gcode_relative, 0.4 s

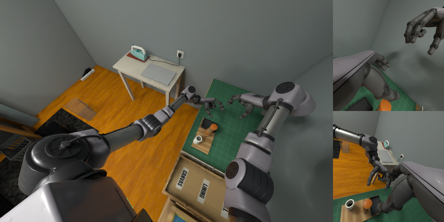R 666 -3 482, -15 6 -99, 38 93 0, 77, tips 15 1 124, 25 92 125, 5 93 125, -11 40 66, -27 38 60. L 667 61 360, -12 -91 -40, -96 20 -18, 72, tips 15 -3 125, 24 -90 125, 5 -90 125, -11 -40 66, -27 -38 60. Base. Camera 204 46 1000, 32 34 -88, 72 -69 0

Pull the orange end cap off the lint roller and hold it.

T1 G91 G1 X0.2 Y0.1 Z-15.6 A0.0 B0.0 C0.0 S76.6
T2 G91 G1 X0.1 Y-0.1 Z-15.8 A0.0 B0.0 C0.0 S71.7
